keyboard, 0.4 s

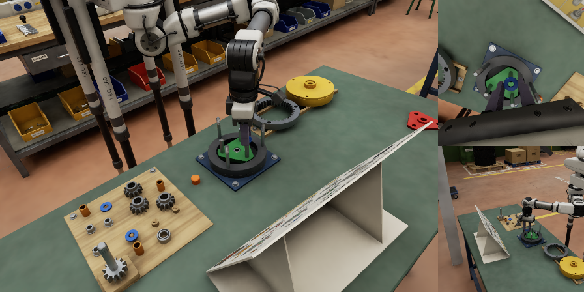R 33 485 629, 1 100 1, -19 1 -98, 29. Base. Camera 591, -5 63 78, 100 8 0

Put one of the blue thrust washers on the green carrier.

> d1 f16 x12
